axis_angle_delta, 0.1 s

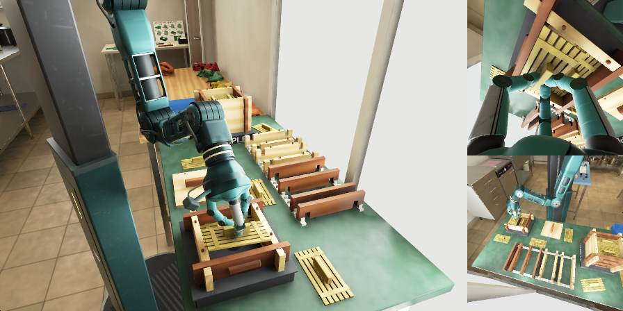R 41 -434 122, 8 -14 -99, 43 90 -9, 6, tips 0 -19 150, 6 4 147, -7 4 147. Base. Camera -263 -769 562, 58 64 -50, 73 -68 -2

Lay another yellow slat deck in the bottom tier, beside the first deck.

position: 0.1 -0.1 -0.8; rotation: -0.86 0.22 -0.46 0.1; gripper: 0.0; thumb: 0.0 2.7 -1.8; index: -1.4 -0.8 -1.0; middle: 1.4 -0.8 -1.0
base: 0.0 0.0 0.0
